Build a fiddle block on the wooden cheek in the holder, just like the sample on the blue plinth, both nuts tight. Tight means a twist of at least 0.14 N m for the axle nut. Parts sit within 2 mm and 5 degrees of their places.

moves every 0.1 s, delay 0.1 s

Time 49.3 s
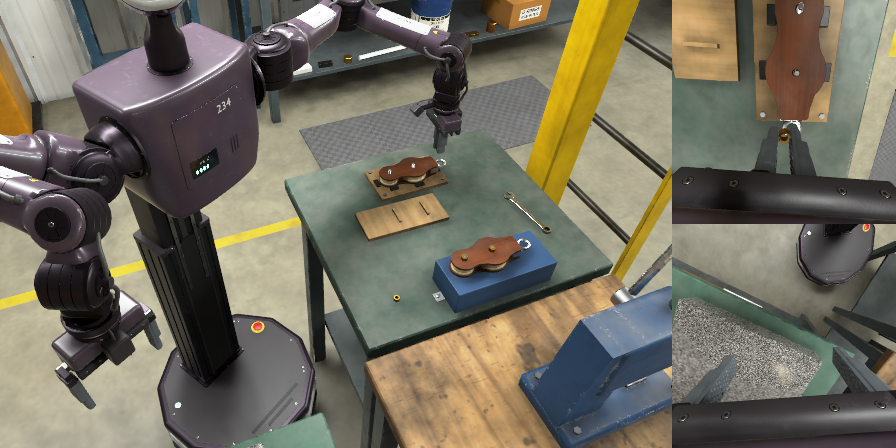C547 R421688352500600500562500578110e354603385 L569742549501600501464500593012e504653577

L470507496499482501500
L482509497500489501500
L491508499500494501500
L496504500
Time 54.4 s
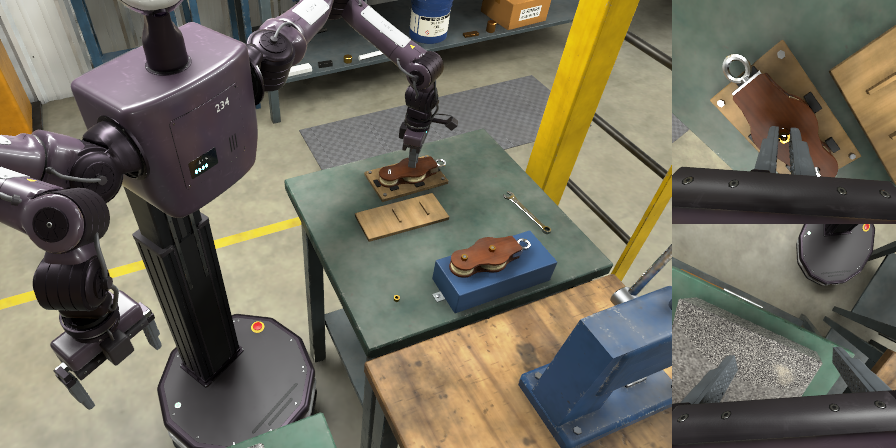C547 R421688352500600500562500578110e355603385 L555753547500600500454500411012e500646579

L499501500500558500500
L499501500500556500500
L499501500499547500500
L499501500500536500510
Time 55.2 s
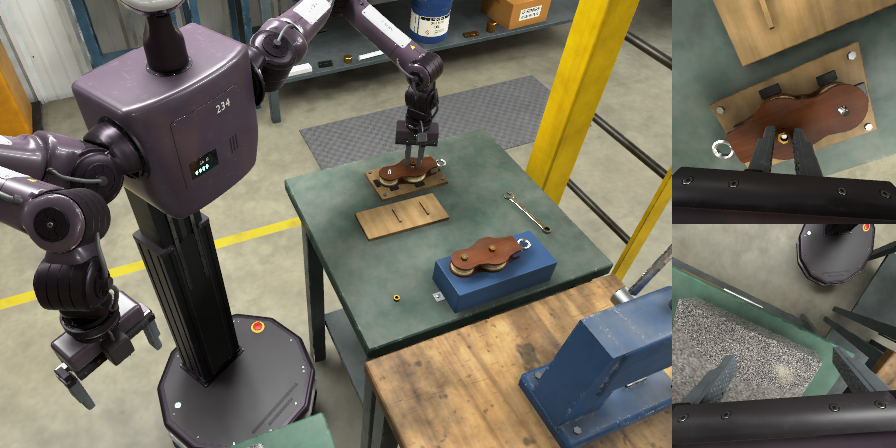C547 R421688352500600500562500578110e355603385 L555753547500600500401500512022e501645579

hold
hold
hold
L499499500500475500500
L499498500500450500500e498504502
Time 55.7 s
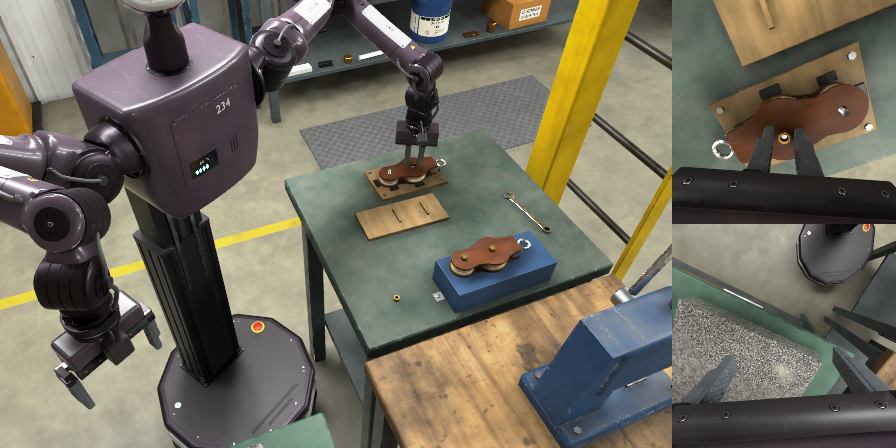C547 R421688352500600500562500578110e354603385 L555753547500600500401500512022e501645579

L499498500500443500500
L499498500500442500500
L498499501500442500500
L499499500500442500500e498505502
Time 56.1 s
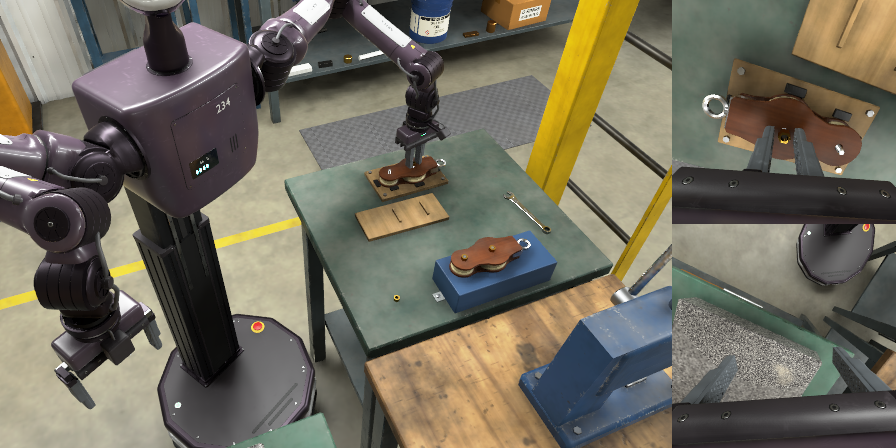C547 R421688352500600500562500578110e354603385 L555753547500600500424500435022e500646579

L499500500500442500500
L499500500500442500500
L498500501501442500500
L499499500500442500500
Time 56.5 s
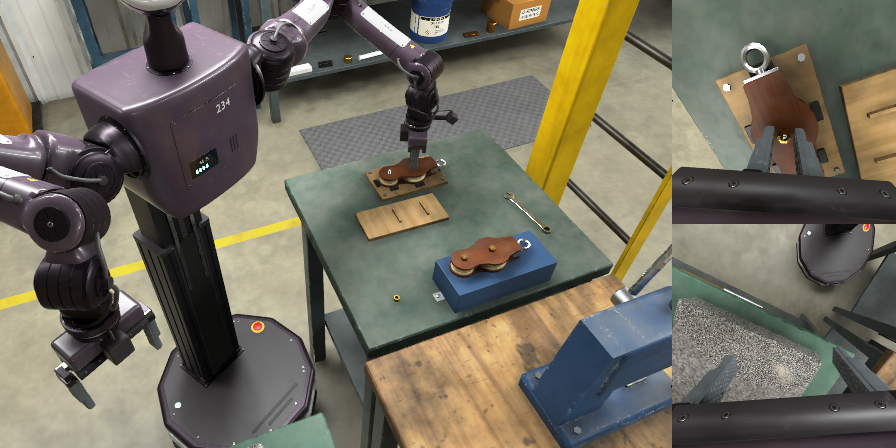C547 R421688352500600500562500578110e354603385 L555753547500600499502500400022e500647580

L499499499500442500500e498505502
L499499500500441500500
L499499500500441500500
L499499500500442500500
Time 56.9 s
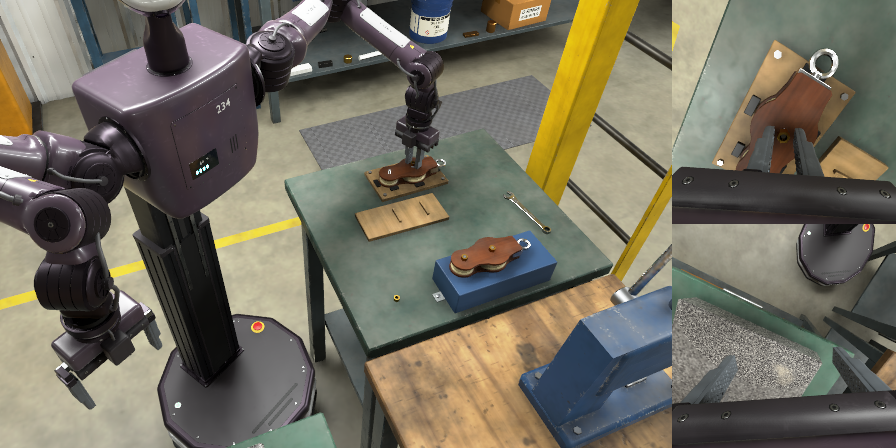C547 R421688352500600500562500578110e355603385 L555753547500600500580500440022e499649580

L499499500500442500500
L499499500500442500500e499506502
L499499500500442500500
L499499500500442500500
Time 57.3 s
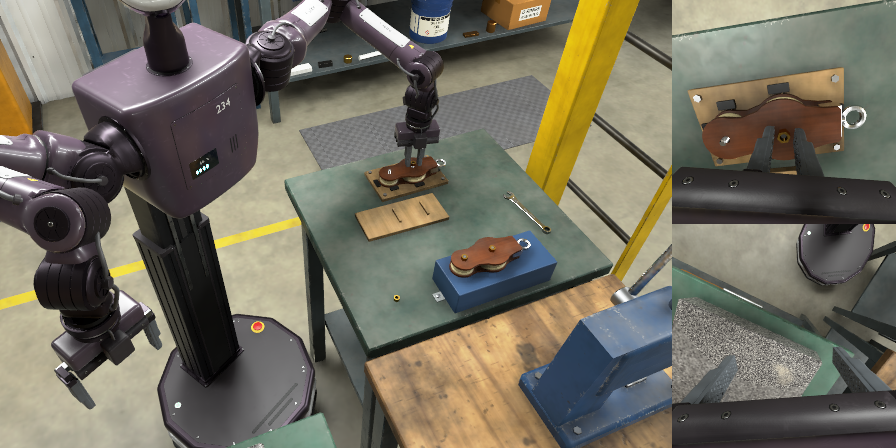C547 R421688352500600500562500578110e354603385 L555753547500600500597500524022e498650580

L498500500500442500500
L499499500500442500500
L499499500500442500500e500506501
L499499500500443500500
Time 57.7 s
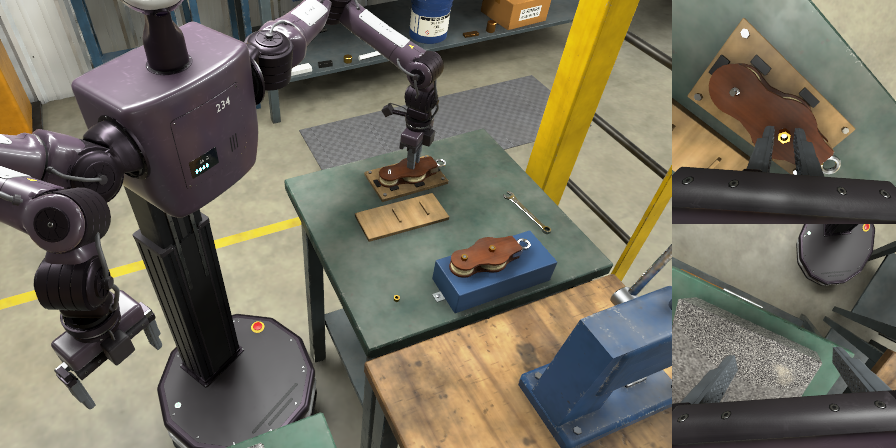C547 R421688352500600500562500578110e355603385 L555753547500600500542500591022e498650580

L499499500500449500500
L499499500499458500478
L499499500499475500500
hold
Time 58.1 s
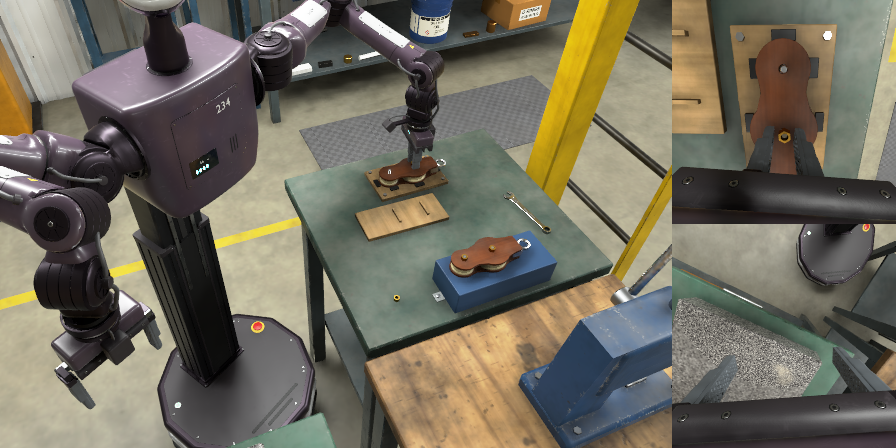C547 R421688352500600500562500578110e354603385 L555753547500600500467500594022e498652581

hold
hold
hold
hold
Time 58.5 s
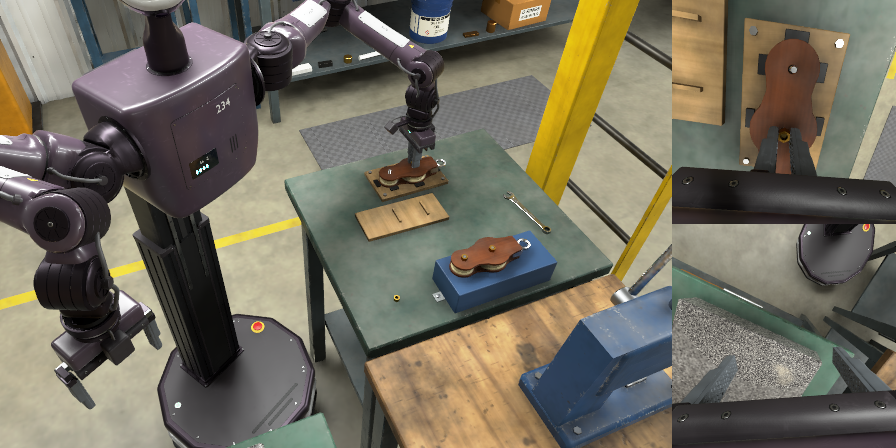C547 R421688352500600500562500578110e355603385 L555753547500600500460500592012e498652581

hold
L498500500500525500500
L498500500500549500500e502500500
L498500500500557500500
L498500500500558500500
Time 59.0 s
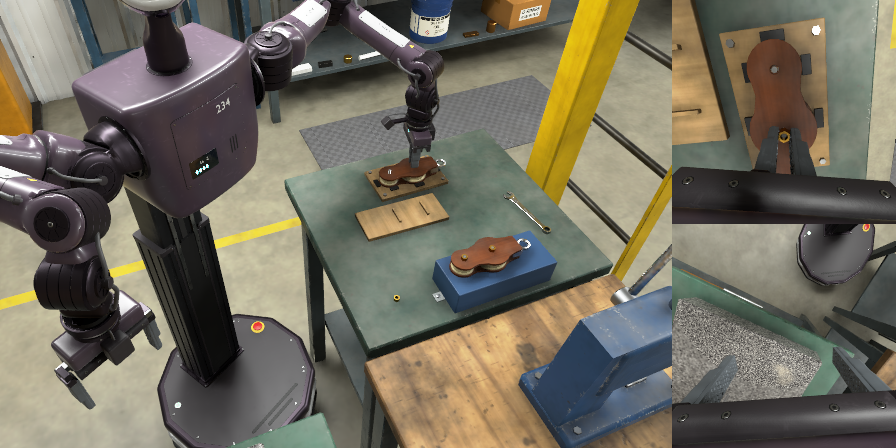C547 R421688352500600500562500578110e355603385 L555753547500600500496500600012e498652581

L499500500500558499500
L499500501500559499500e502498499
L499500501500559500500
L499500501500558500500
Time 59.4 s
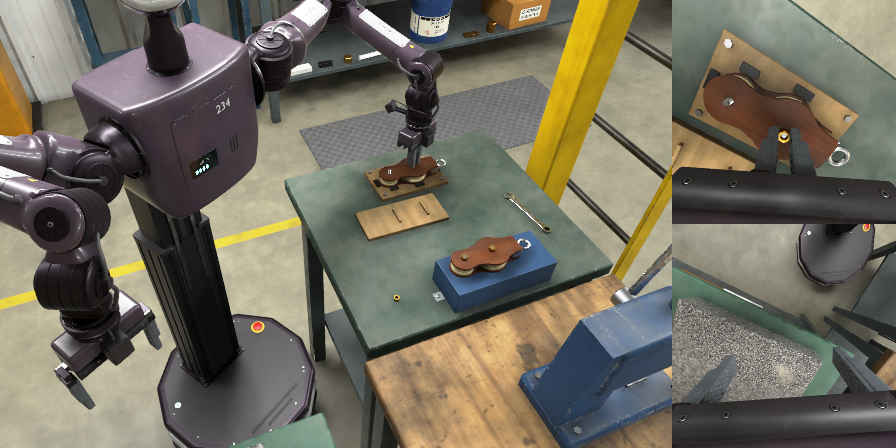C547 R421688352500600500562500578110e354603385 L555753547500600500583500556012e499650580

L499500501500558499500e501500500
L499500501500558499500
L499500501500558499500
L499500501500558499500
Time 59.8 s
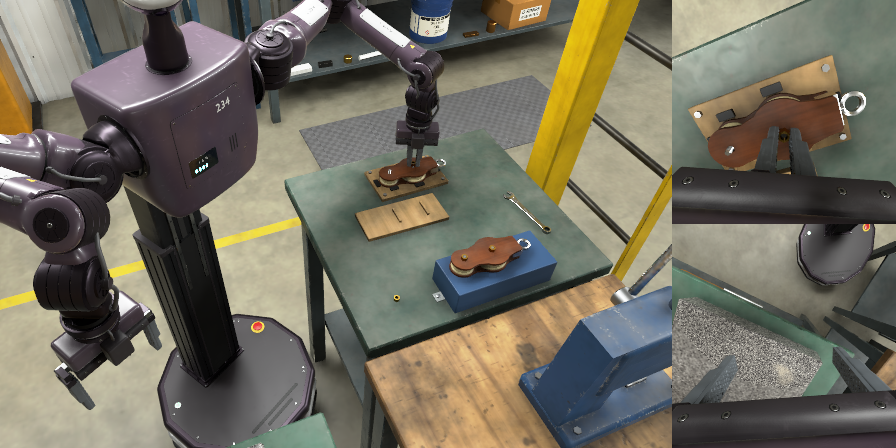C547 R421688352500600500562500578110e354603385 L555753547500600500598500482012e499649580

L499500501500558499500
L499500501500558499500e501499499
L500500501500558499500
L500500501500558500500
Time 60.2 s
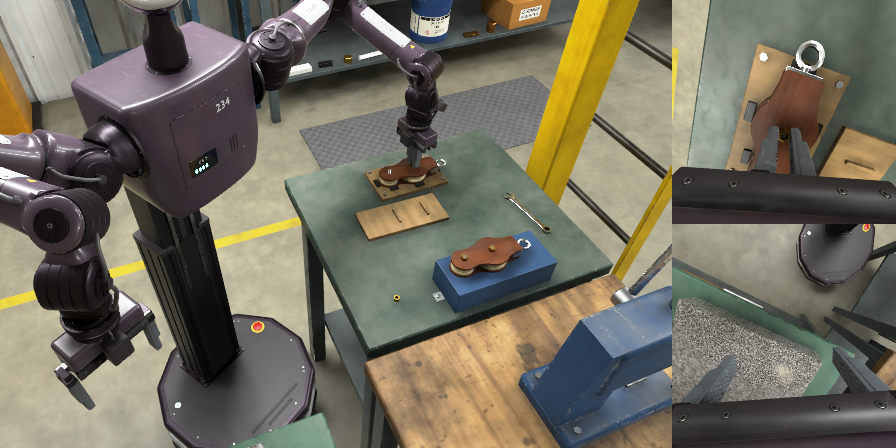C547 R421688352500600500562500578110e354603385 L555753547500600500548500412012e499648580

L500500500500558500500
L499500500500558499500e500499500
L499500500499558500500
L499500500500559500500
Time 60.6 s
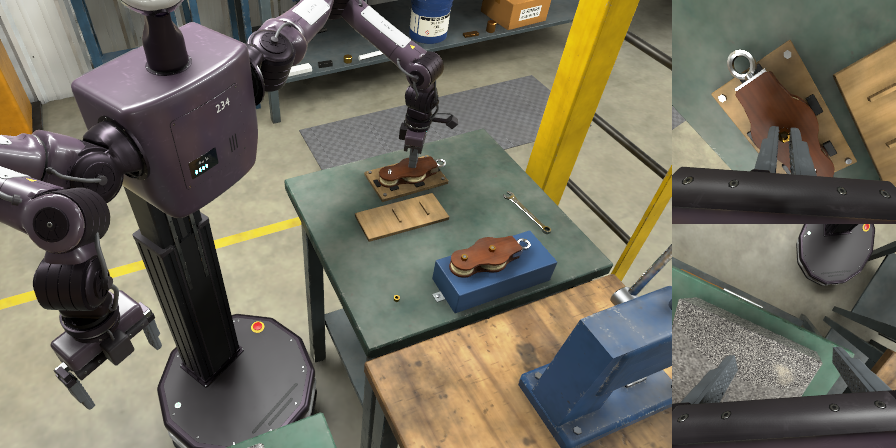C547 R421688352500600500562500578110e355603385 L555753547500600500461500408012e500646579

L499500500500559500500
L499500500500557500500e502501499
L499500500500551500500
L499500500500542500510
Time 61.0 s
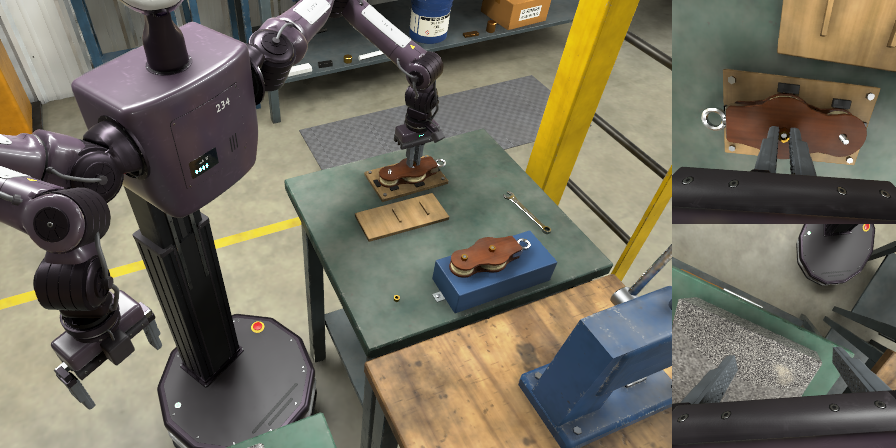C547 R421688352500600500562500578110e355603385 L555753547500600500404500472012e500645579

L499500500500524500500
L499500500500508500500
hold
L499499500
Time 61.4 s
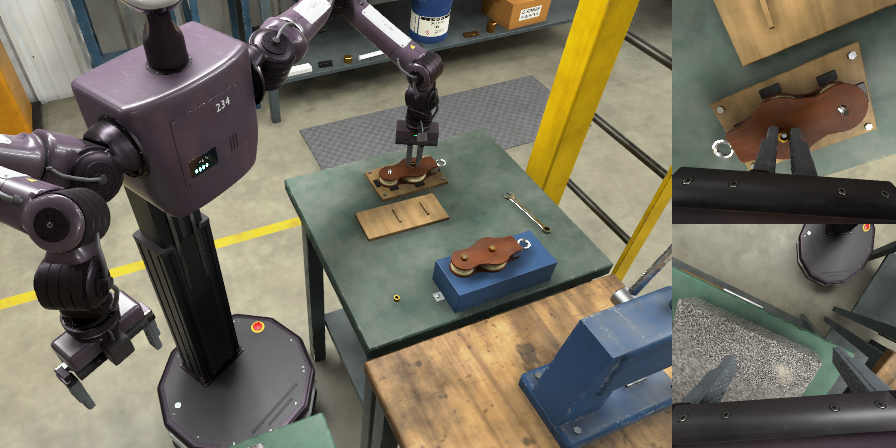C547 R421688352500600500562500578110e355603385 L555753547500600500401500512020e501645579

hold
hold
hold
L499499500500475500500
L499499500500450500500
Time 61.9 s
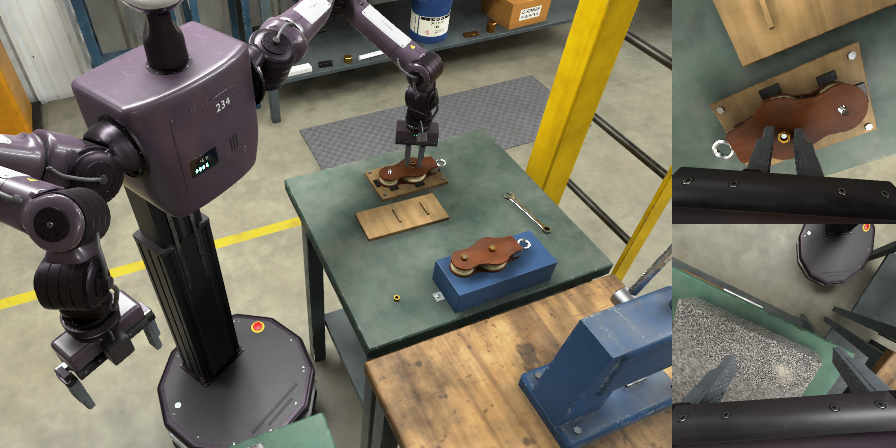C547 R421688352500600500562500578110e354603385 L555753547500600500400500506022e501645579

L499500500500443500500
L499500500500442500500e498505502
L498499500500442500500
L499498501500442500500
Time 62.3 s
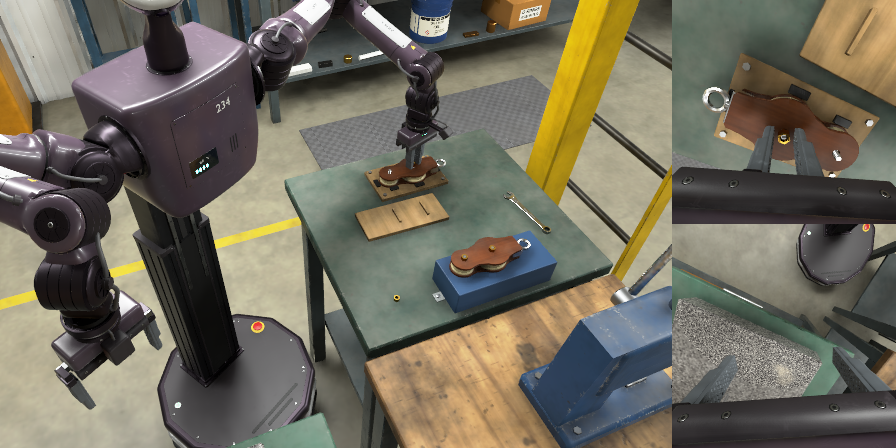C547 R421688352500600500562500578110e354603385 L555753547500600500431500427022e500646579

L499499501500441500500
L499500500500441499500e500504500
L499500500500442499500
L498499500500442500500
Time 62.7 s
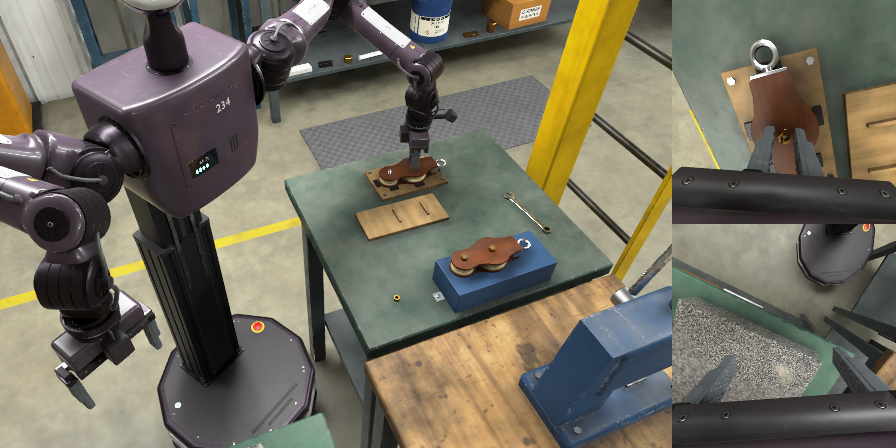C547 R421688352500600500562500578110e354603385 L555753547500600500514500401022e500647579

L498499500500442500500e499505501
L499499499500442500500
L499499500500442500500
L499499500500442500500
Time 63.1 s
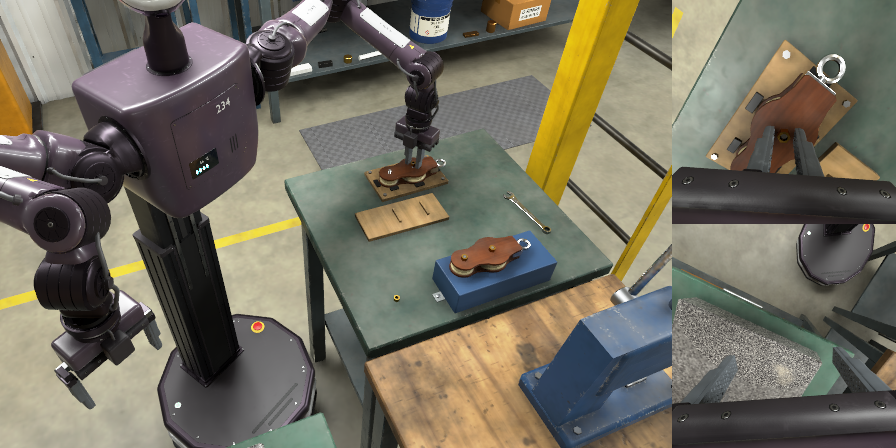C547 R421688352500600500562500578110e354603385 L555753547500600500586500449022e499649580

L499499500500442500500e499506502
L499499500500442500500
L499499500500442500500
L498500501500442500500
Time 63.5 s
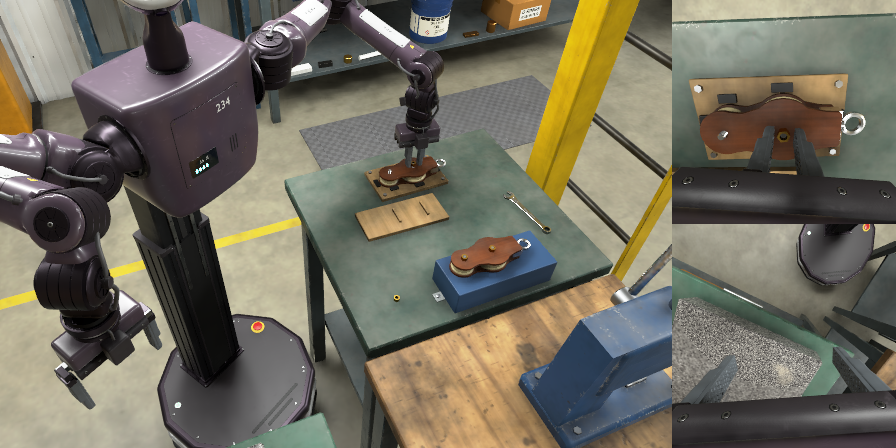C547 R421688352500600500562500578110e354603385 L555753547500600500594500535022e498650580

L499499500500442500500
L499499500499441500500e499505501
L499499500499442500500
L499499500500443500500
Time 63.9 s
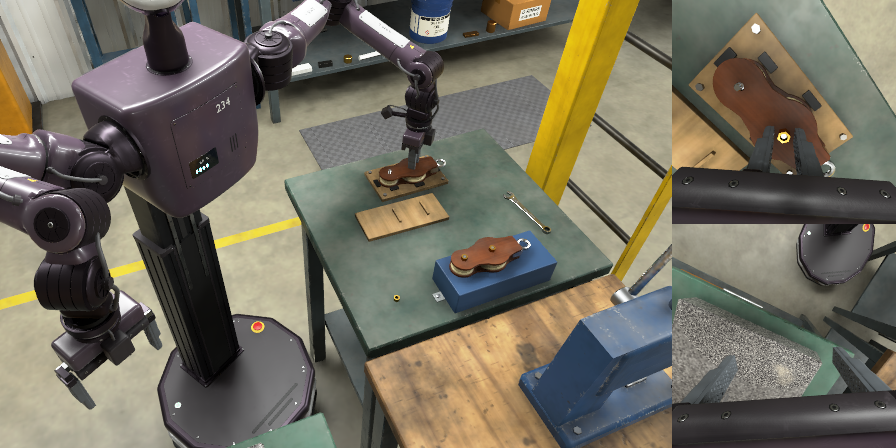C547 R421688352500600500562500578110e354603385 L555753547500600500532500595022e498651580

L498499500500449500500
L498500500500458500478
L499500500500476500500
L499499500500492500500
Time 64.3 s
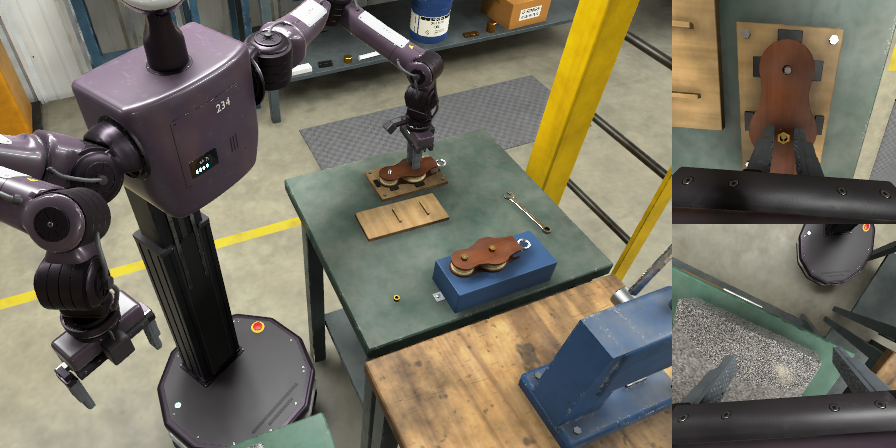C547 R421688352500600500562500578110e354603385 L555753547500600500463500593022e498652581

hold
hold
hold
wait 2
L499499500500525500500e501501500
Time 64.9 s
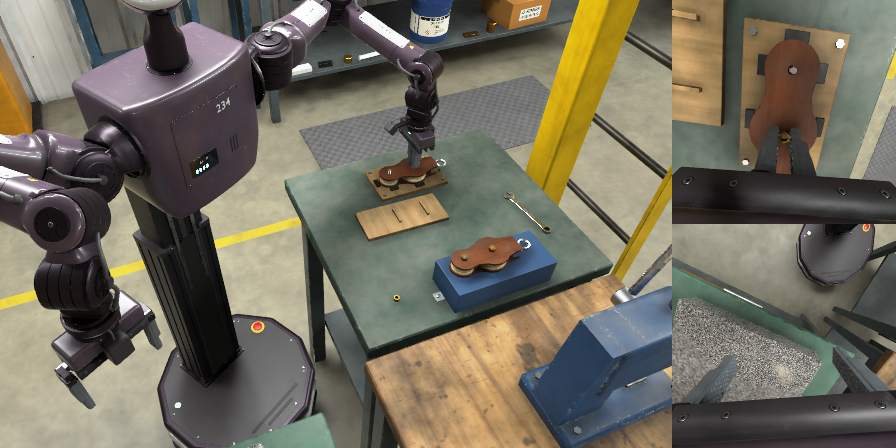C547 R421688352500600500562500578110e354603385 L555753547500600500460500592012e498652581

L499499500500550500500
L499499500500557500500
L499499500500558500500e502498500
L499499500500558500500
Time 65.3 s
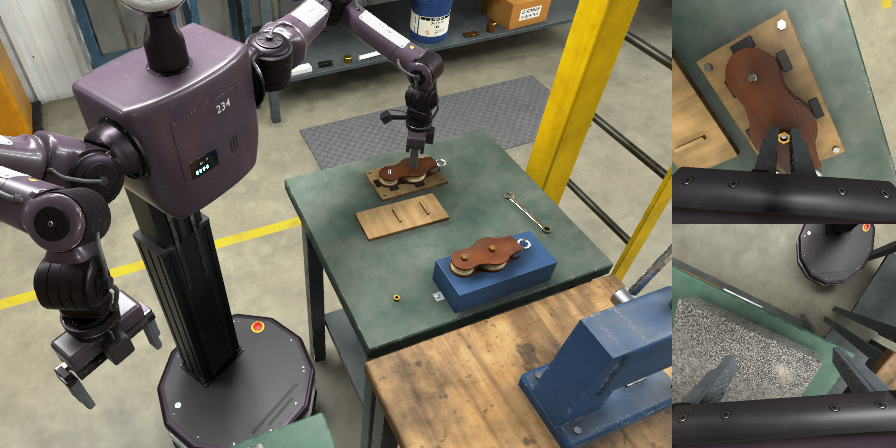C547 R421688352500600500562500578110e354603385 L555753547500600500529500596012e498651580

L499499500500558500500
L499499500500558500500
L499499500500559500500e501500501
L499499500500559500500
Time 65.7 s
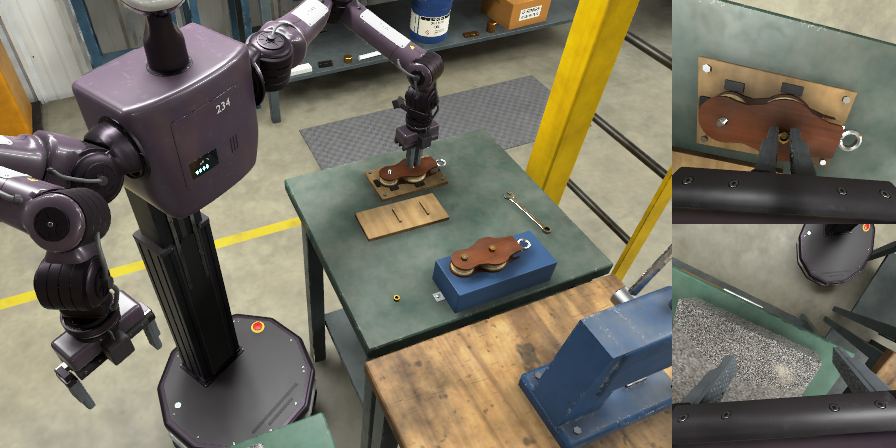C547 R421688352500600500562500578110e355603385 L555753547500600500593500537012e499650580

L499499500500558500500
L499499500500558500500
L499499500500558500500
L499499500500558500500e501500500
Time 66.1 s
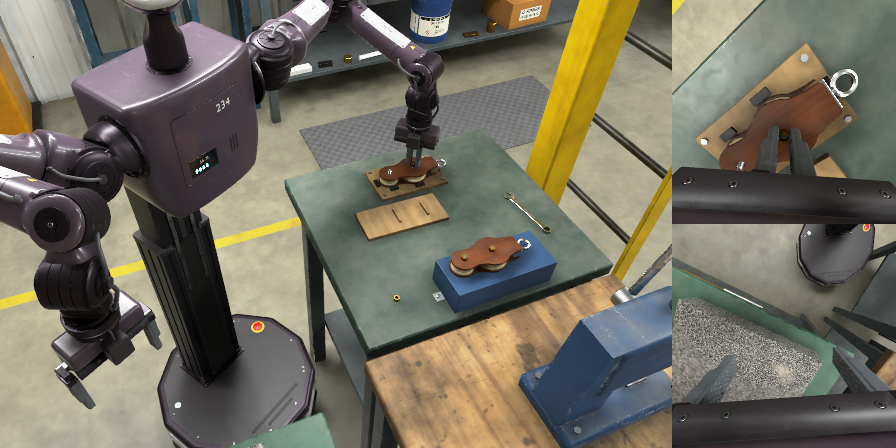C547 R421688352500600500562500578110e355603385 L555753547500600500587500451012e499649580

L499499500500558500500
L499499500500558500500
L499499500500559500500
L499499500500559500500
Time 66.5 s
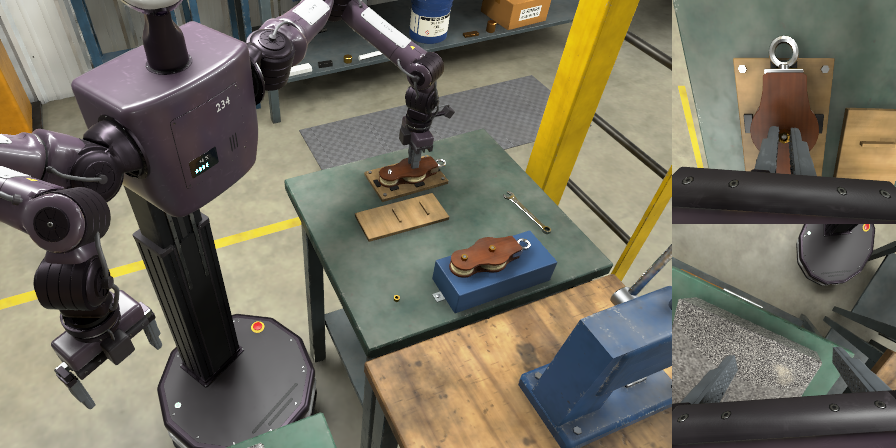C547 R421688352500600500562500578110e354603385 L555753547500600500516500401012e500648579

L499499500500558500500e499499501
L499499500500558500500
L499499500500558500500
L499499500500558500500
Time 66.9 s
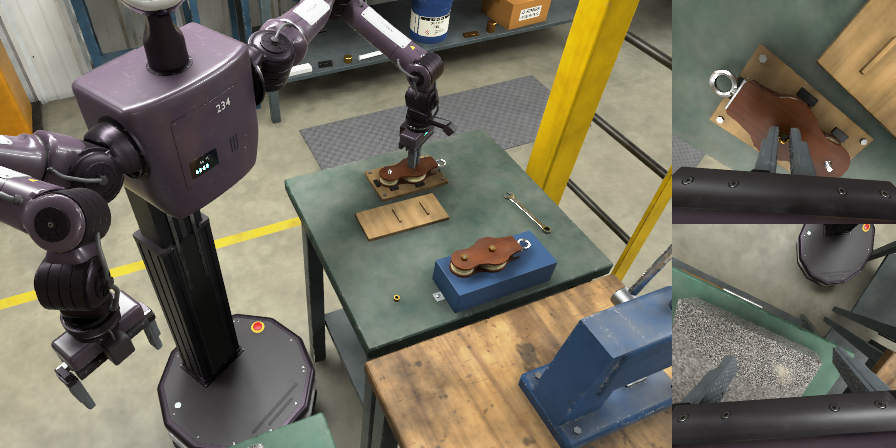C547 R421688352500600500562500578110e354603385 L555753547500600500433500426012e500647579

L499499500500557500500
L499499500500551500500
L499499500500542500510e499501501
L499499500500525500500
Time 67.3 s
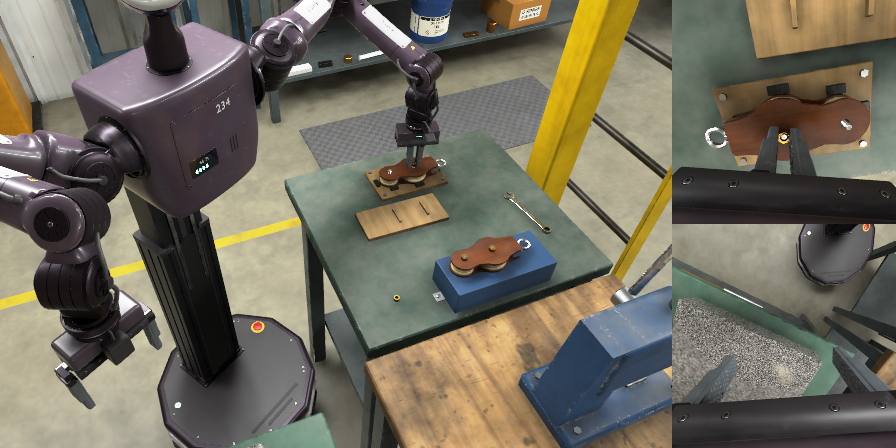C547 R421688352500600500562500578110e355603385 L555753547500600500400500497012e501645579

hold
L498499500500501500500
L498499500
hold
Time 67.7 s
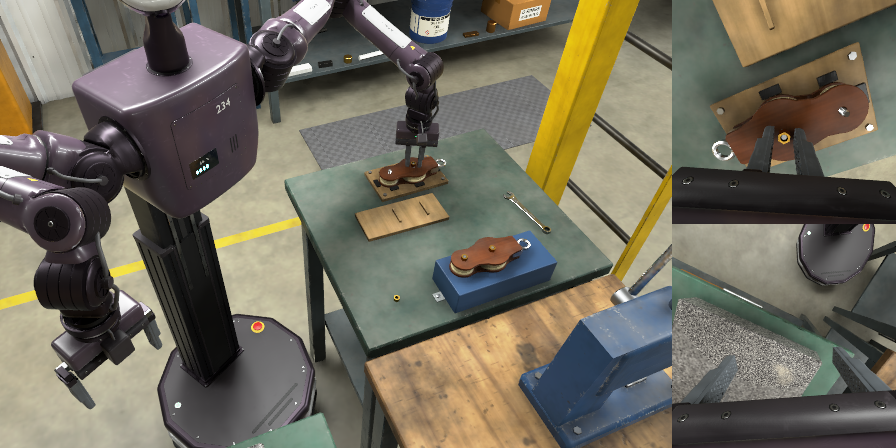C547 R421688352500600500562500578110e355603385 L555753547500600500401500512022e501645579

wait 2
L499499501500475500500
L499499500500450500500
L499499500500442500500
L499499500500442500500
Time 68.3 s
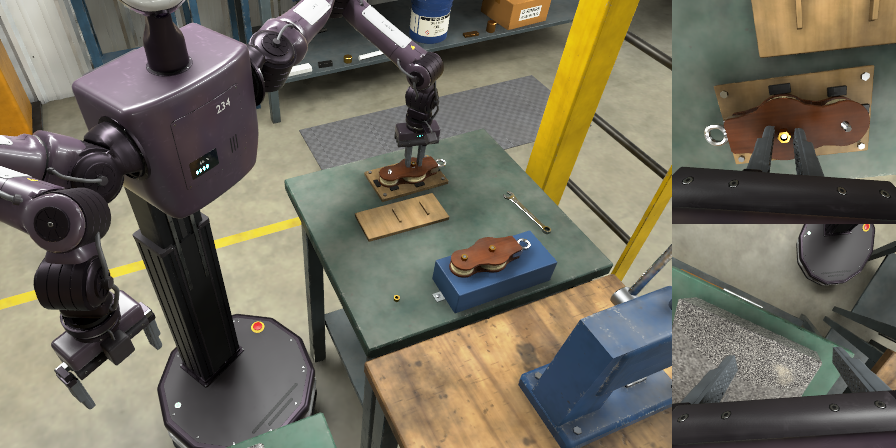C547 R421688352500600500562500578110e354603385 L555753547500600500403500474022e501645579

L499499500500442500500e497505503
L498499500500442500500
L499499500500442500500
L499500501500442500500
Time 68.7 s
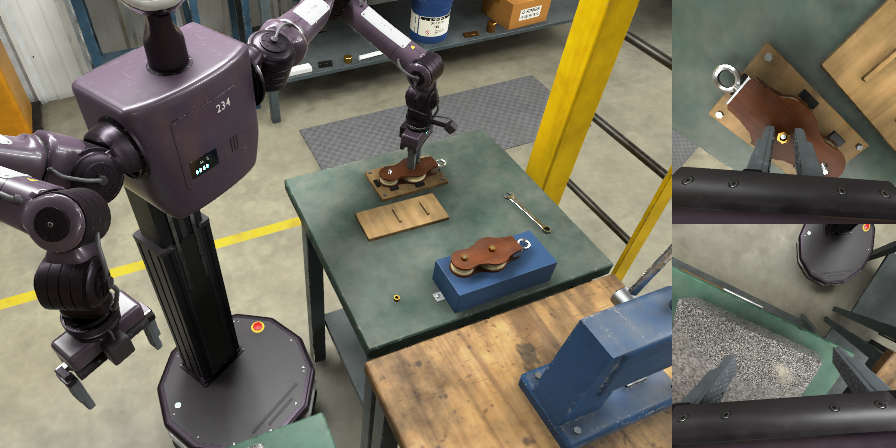C547 R421688352500600500562500578110e354603385 L555753547500600500459500409022e500647579

L499500500500442500500
L499499500500441500500
L499499500500441500500e499505501
L498499500501442500500
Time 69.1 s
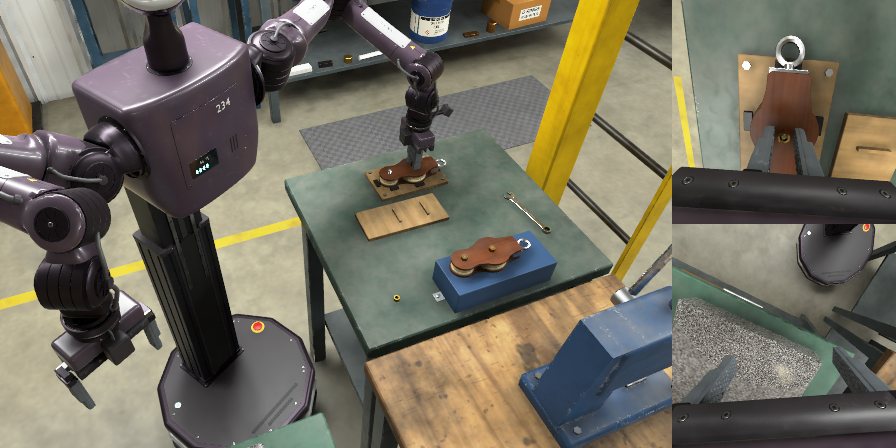C547 R421688352500600500562500578110e354603385 L555753547500600499545500411022e500647579

L498499500500442500500
L499499500500442500500
L499499500500442500500e501507500
L499499500500442500500
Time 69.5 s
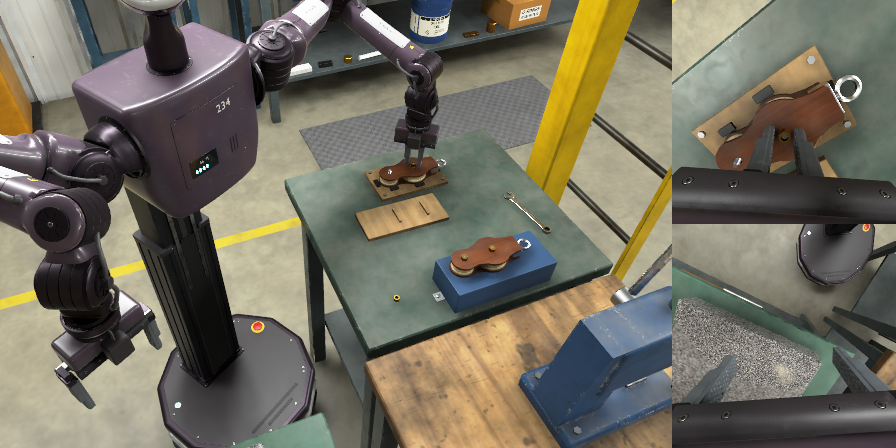C547 R421688352500600500562500578110e354603385 L555753547500600500598500480022e499648580

L499499500500442500500
L498500501500442500500
L499499500500442500500
L499499500500442500500e500505501
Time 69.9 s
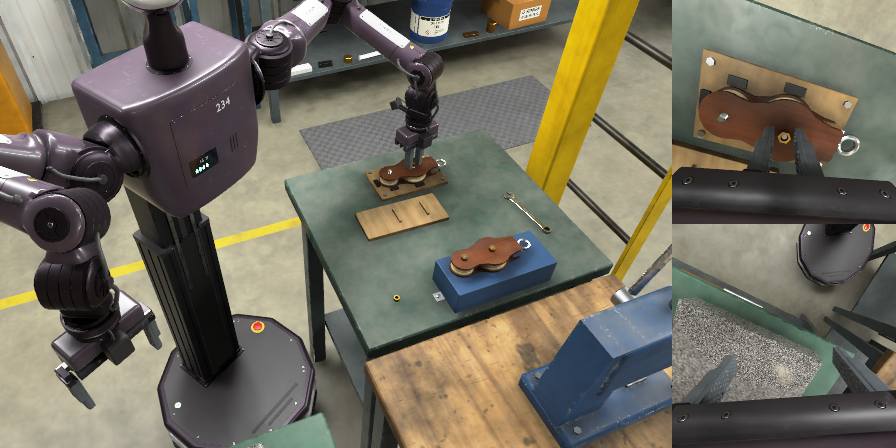C547 R421688352500600500562500578110e354603385 L555753547500600500577500563022e498650580

L499499500500442500500
L499499500500443500500
L498499500500448500500
L499499500500458500478e500504501
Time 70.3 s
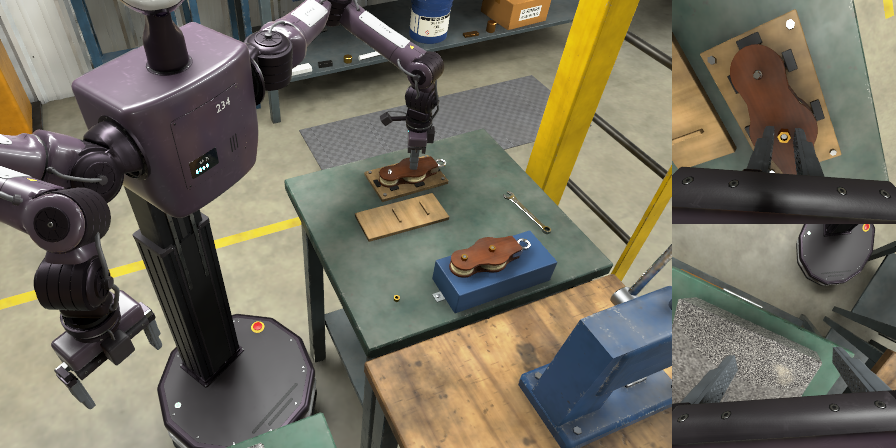C547 R421688352500600500562500578110e354603385 L555753547500600500500500600022e498651580

L499499500499476500500
hold
L499499500500499500500
hold
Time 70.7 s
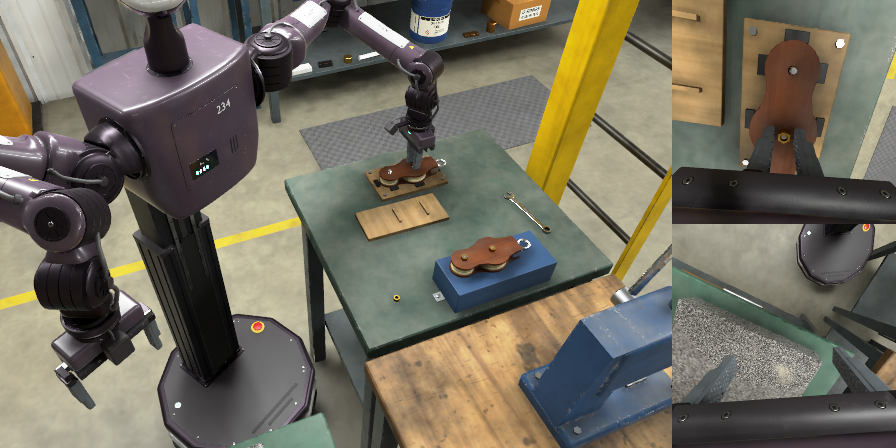C547 R421688352500600500562500578110e354603385 L555753547500600500460500592022e498653581

hold
hold
hold
L499500500500525500500
L499500500500550499500
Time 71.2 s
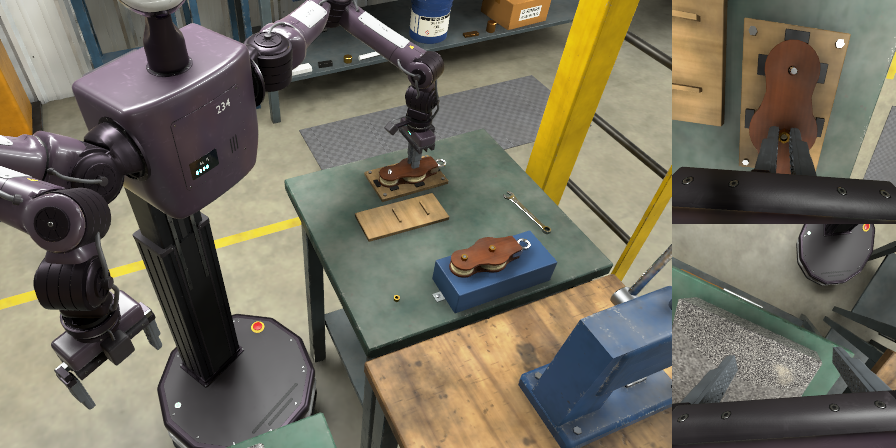C547 R421688352500600500562500578110e355603385 L555753547500600500460500592012e498653581

L499500500500557499500
L499500500500558500500e502499500
L499500500500558500500
L499500500500558500500
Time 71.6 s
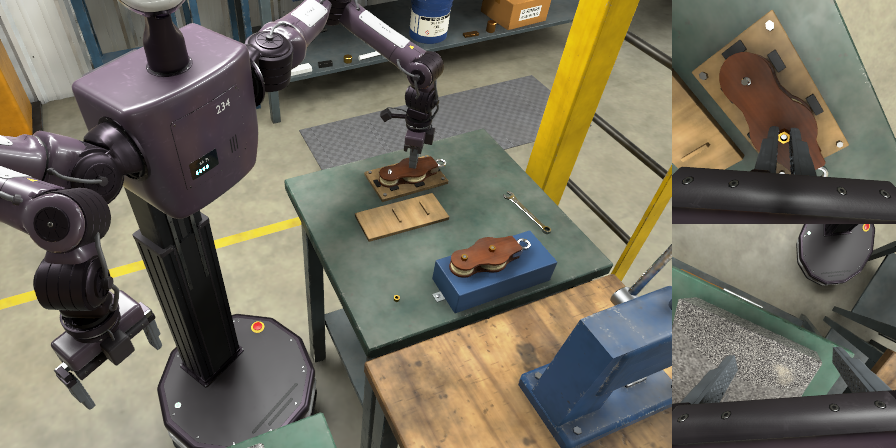C547 R421688352500600500562500578110e355603385 L555753547500600500540500592012e498651580

L499500500500558500500
L499500500500559499500e501499500
L499500500500558499500
L499500500500558500500
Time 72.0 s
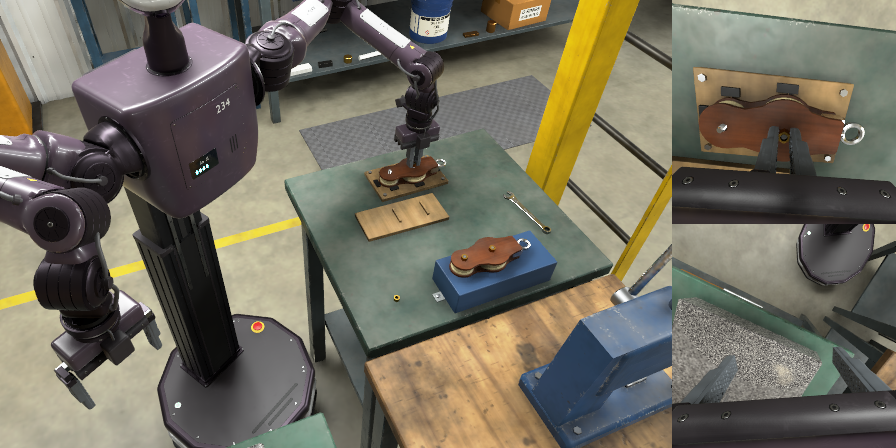C547 R421688352500600500562500578110e355603385 L555753547500600500597500526012e499650580

L499500500500558500500
L498500500500558500500e501500500
L498500500500559500500
L498500500500558500500
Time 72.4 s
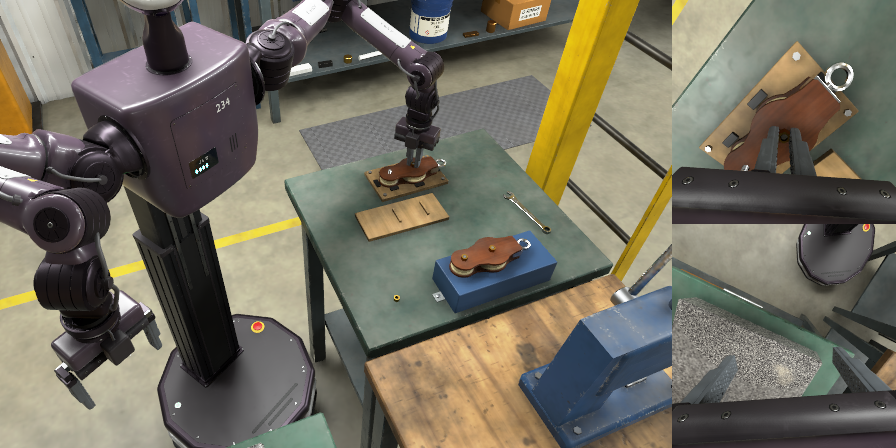C547 R421688352500600500562500578110e355603385 L555753547500600500581500441012e499649580

L498500500500558500500
L498500500500558500500
L498500500500558500500e499499501
L498500500500558500500
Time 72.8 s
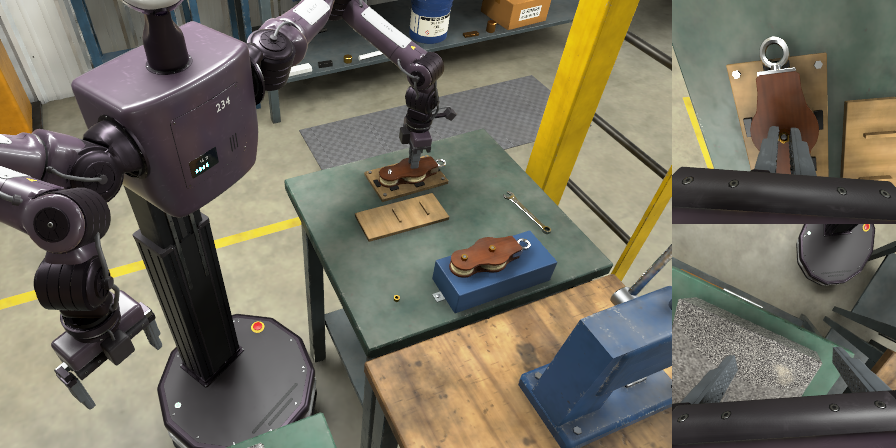C547 R421688352500600500562500578110e354603385 L555753547500600500505500400012e500647579

L498500500500558500500
L498500500500558500500
L498500500500558500500
L499500500500557500500e502500499
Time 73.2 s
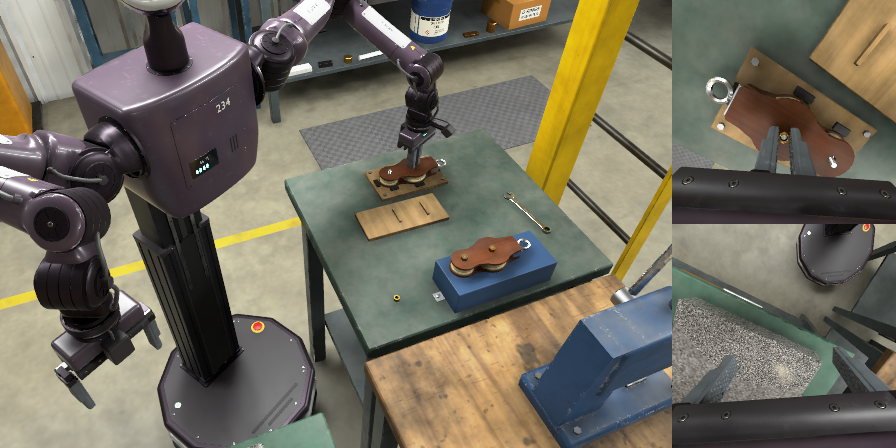C547 R421688352500600500562500578110e354603385 L555753547500600500425500433012e501646579

L499500500500551500500
L499500500500542500510
L499500501500525500500
hold
